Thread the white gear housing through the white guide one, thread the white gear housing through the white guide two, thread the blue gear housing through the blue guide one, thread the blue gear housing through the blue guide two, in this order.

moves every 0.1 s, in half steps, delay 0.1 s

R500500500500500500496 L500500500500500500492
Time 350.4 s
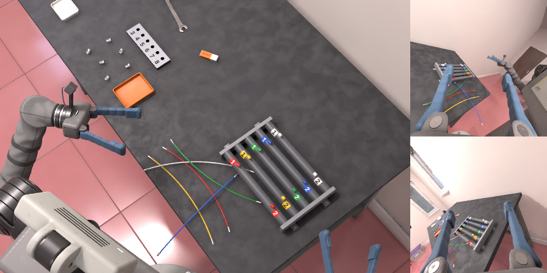C565 R574822328515507599591537483124e509844206 L442809395597507479483462409124e342859356

R491504507496496496500 L501510516503500506500
R477510516491490491489 L506526540505498514479
R459516530485482485500 L513546551508496525500
R445522539480476480482 L520564546511496533471
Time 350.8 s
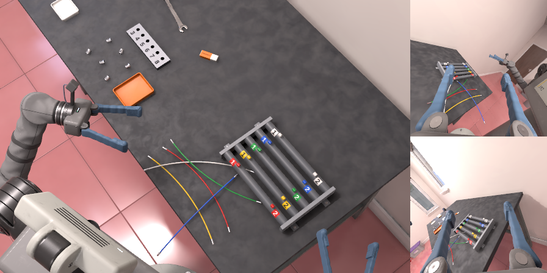C565 R572823329512509599593534485124e510843206 L442812398597511479485463408108e341858359

R434528544476472476500 L525576536514494541500
R430530547474470474480 L527580532516494543487
R428530549472468474500 L529582528518494545500e478454564
R428530549472468474492 L531582527518494545486
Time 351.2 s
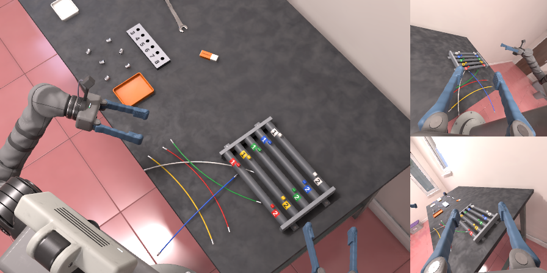C565 R562828337499521598598520496099e519838204 L446824404593534483495468406077e336851368

R428530549472468474500 L534582523516494545500
R426532551472468474492 L536582519516494545486
R426532553470466477500 L535582515516494545500
R429534555470466479492 L535582509518494545487e529462578
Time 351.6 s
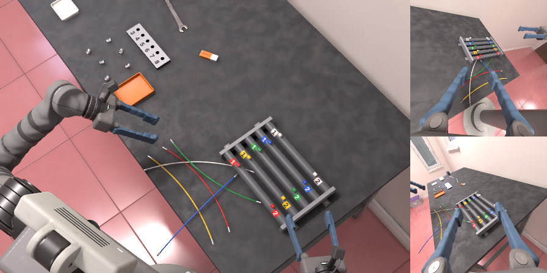C565 R550833345487538592599506512083e534828206 L452837408582557490504476403051e335843380

R430532552470468481500 L530576503516494543500e538470569
R436530546472472484500 L526566498515494537500
R439528540475476486491e579454579 L522560494513494533487
R437528538475476488500e551516594 L515562489513494533500
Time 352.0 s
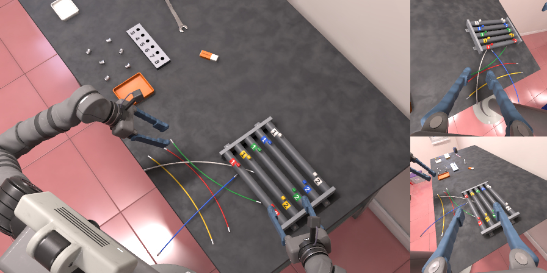C565 R538838354476554581596499529070e553813216 L457849409567575498511487402033e340838392

R430528543475474488500e533568616 L512572481513496535500
R418530550473470488490e527580640 L506582473513496533495e541490534
R407534559473464488500e527572662 L497594468510496527500e522492520
R398536567475462488488 L489594467508498519500
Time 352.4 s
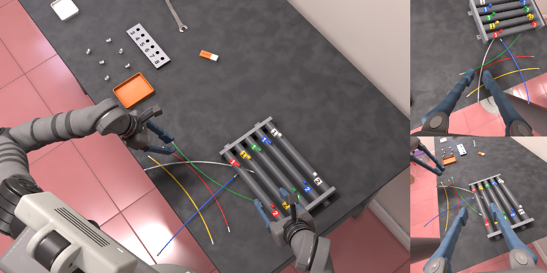C565 R527843361469566568590498543056e560819233 L459861405551586505516496401020e347836399

R392540572479458490500 L485582471503498512500
R388540576483458491489 L488562479
R388542576489456493500 L491540487500500502500
R388546576494458497490 L495526494
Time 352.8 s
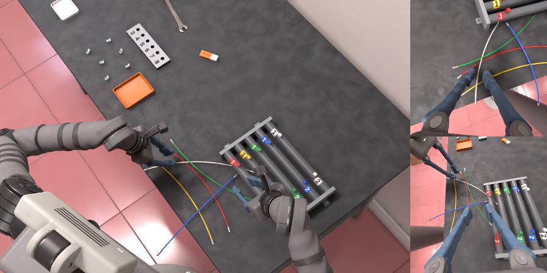C565 R509850372459575552578500562034e562828261 L457874401545589508517500401020e347837398

R394556572498458498500 L498514498
R407572565500464498496 L500508500
R428590551502472500500e454544564
R451596535502482500500e457546534
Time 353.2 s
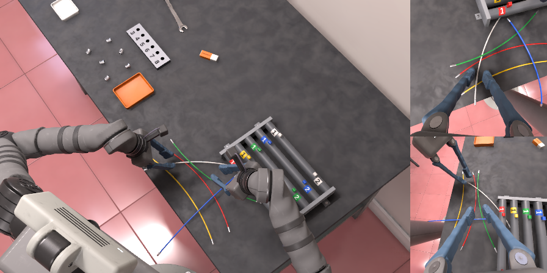C565 R493859384450577539562500579020e558833283 L457877401545589508517500401020e346838397

R471590517
R487570507 L500500500
R496550500
R500530500
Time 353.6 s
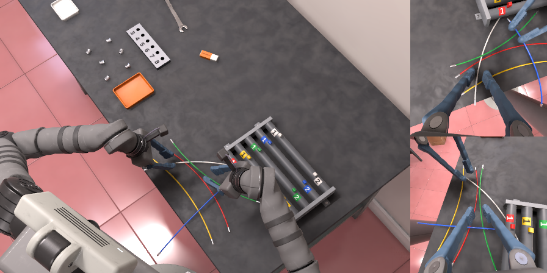C565 R488873387447577537557500582020e552839287 L457877401545589507517500401020e346838397

R500518500500500500500
hold
hold
R500502500
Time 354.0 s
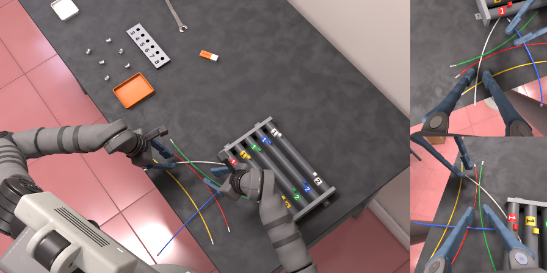C565 R488876387447577537557500582020e551841286 L457877401545589507517500401020e346838397

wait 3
R500502500500500500497 L500502500500500500497
R500506500 L500504500500502500500
R500510502500500500496 L500506500500504502496
R500514502 L500508500
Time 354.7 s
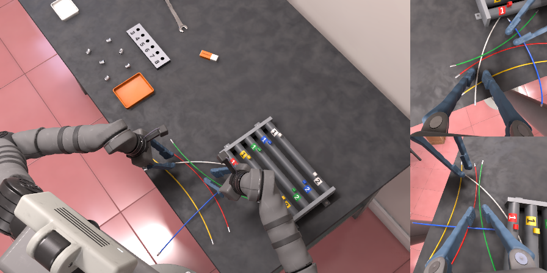C565 R488877387447577537557500582016e550841286 L457877401545589507516500401016e346838396

R500516500 L500512502
R500516500 L500514500
R500516500 L500514500
R500514500 L500514500
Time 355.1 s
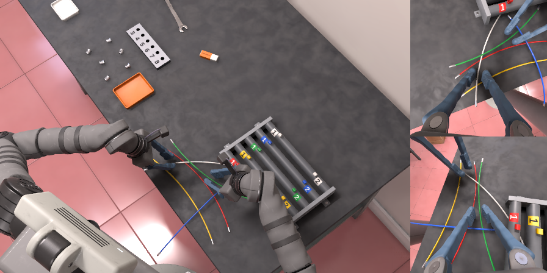C565 R488879387447577537557500582016e550841285 L457879401544589507515500401016e346838396

R500512500 L500514500
R500512500 L500512500
R500512500 L500512500
R500512500 L500512500
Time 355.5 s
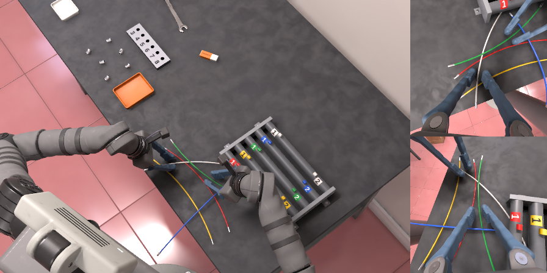C565 R488881387447577537557500582016e549842285 L457881401544589507515500401016e346839395

R500510500 L500510500
R500500500500500500497 L500500500
hold
hold
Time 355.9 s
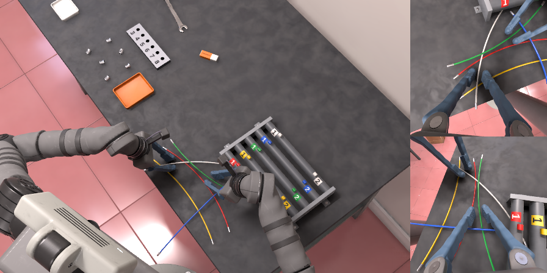C565 R488882387447576537557500582016e549842285 L457882401544589507515500401016e346840395

R500500500500500500496
hold
hold
R500502500500500500496 L500502500500500500492
R500504500500500500488 L500504500500500500484
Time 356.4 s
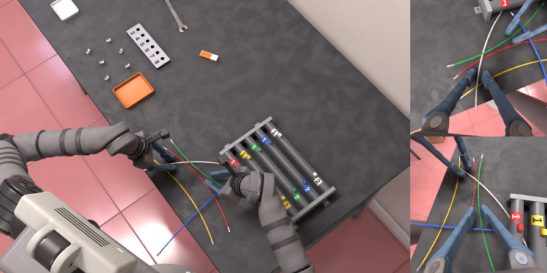C565 R488882387447576537557500582012e549842285 L457882401544589507515500401016e346839395

hold
R500504500
L500502500
hold
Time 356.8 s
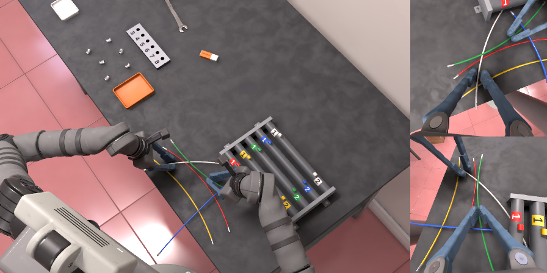C565 R488882387447576537557500582001e549843285 L457882401544589507515500401002e346840395

hold
hold
hold
L500494500
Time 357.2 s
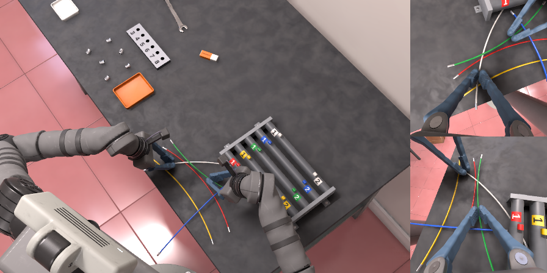C565 R488882387447576537557500582001e549843285 L457883401544589507515500401001e346840395

L496490500
L482486506
L467488509
L443490515499500506500
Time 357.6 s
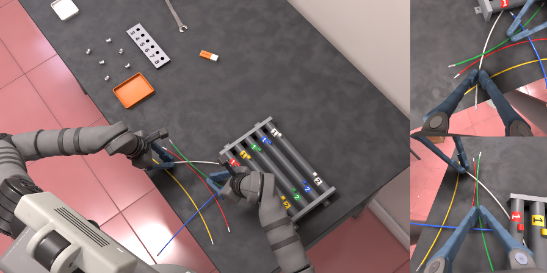C565 R488882387447576537557500582001e549843285 L456881401545589507515500401001e345839395

L425490519497500510500
L408488524497500516500
L398488527498502520500
L390486528496504522500
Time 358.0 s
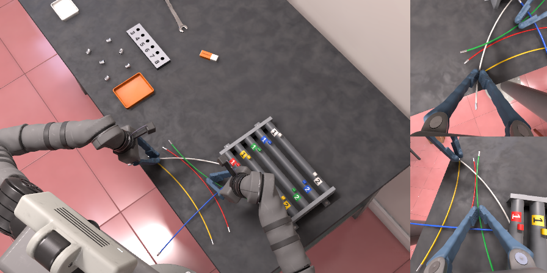C565 R488882387447576537557500582001e549843285 L443879404539592506515500401001e336831396

L386484530496504524500
L382482531496504524500
L384478533496506524500
L391466534496504524500
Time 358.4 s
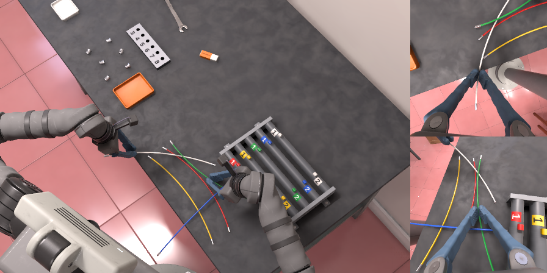C565 R488882387447576537557500582001e549843285 L425877409527596504513500401001e325816397

L405446537498502520500
L437416538497500514500
L471390537499496508500
L501372534498494502500
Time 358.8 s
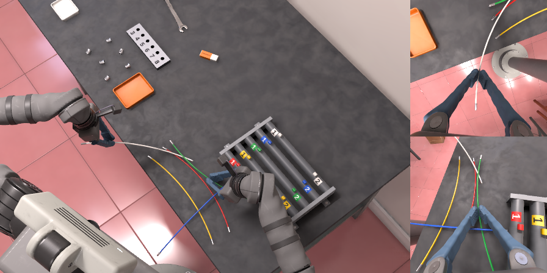C565 R488882387447576537557500582001e549843285 L411867415517598502512500401001e318798397

R500502500500500500513 L515364531500490498500
L526362526500488496500
R500500500500500500515 L532362519499486494500
R500482500 L537364515501486494500
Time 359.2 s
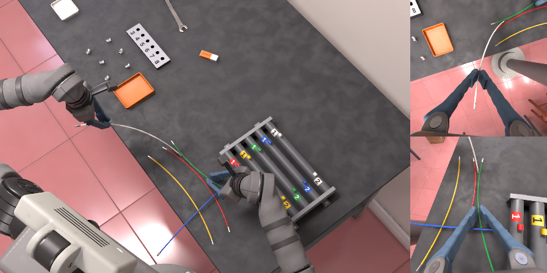C565 R488882388447576537557499582010e549843285 L413845420518598503517500402001e320794400

R496462496498500500504 L541368510501486494500
R498434500 L537386509501486494500
R500418500 L531408507
R500422500 L520442504500494498500
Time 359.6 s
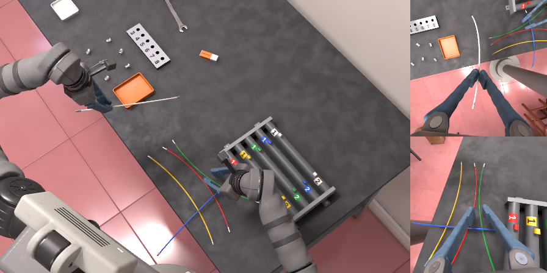C565 R488876387447577537557500582018e551841286 L419825422521598506525500403001e328795407

R500436500
R500458500
R500480500500500500500
hold
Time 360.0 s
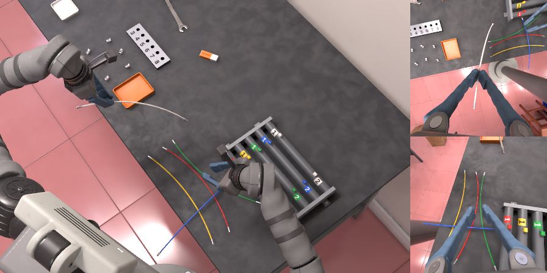C565 R488866387447577537557500582018e554836289 L421819422521597506527500404001e333794411

R500498500 L500500500
hold
hold
hold
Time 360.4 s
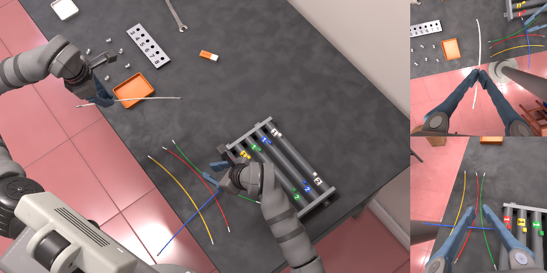C565 R488865387447577537557500582018e554836289 L421819422522597506527500404001e333794411

hold
hold
hold
hold
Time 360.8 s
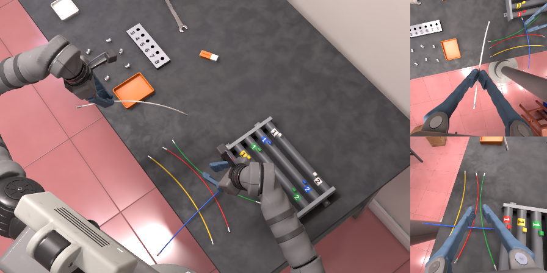C565 R488865387447577537557500582018e554836289 L421819422522597506527500404001e333794411

hold
hold
hold
hold
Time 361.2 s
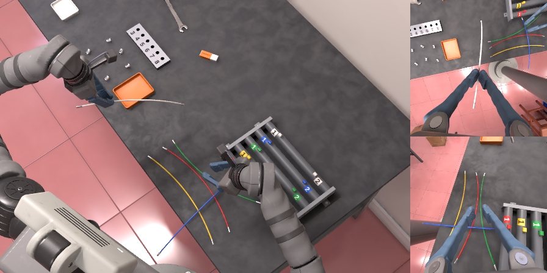C565 R488865387447577537557500582018e554836289 L421819422522597506527500404001e333794411

hold
L519496506502490498500
L541492514503480494500
L566488522503468492500
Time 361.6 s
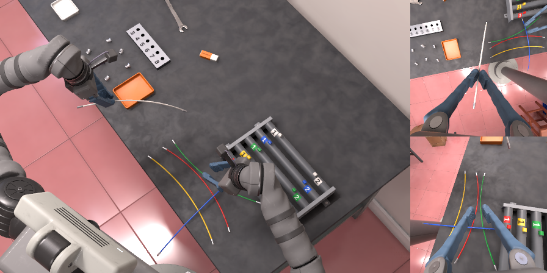C565 R487865387447577537557500582018e554836289 L422819423522597507529500404001e333795411

L583486527505460489500e574504541
L591484530507456489500e578490543
L595484534509454489500e578478541
L595486534509454487500e578472537
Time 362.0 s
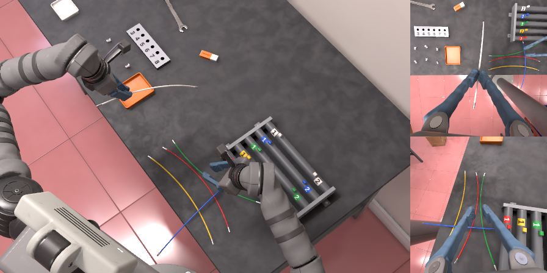C565 R488865387447577537557500582018e554836289 L435817427524596515549501413001e345796418

L595488534509454487500e579468535
L595490534509454489500e581466531
R504500502500502500509 L595494534511454489500e585462528
R525498514500508500500 L595496534511454489500e587458524
